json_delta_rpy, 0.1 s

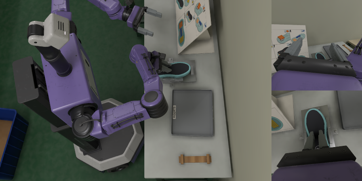R 494 15 855, 61 -19 -77, -29 -96 0, 18. L 482 142 1077, 76 -65 -11, -65 -76 -4, 94. Base. Camera 315 -665 2267, -1 40 -92, 95 -28 -13

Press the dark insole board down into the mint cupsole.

{}
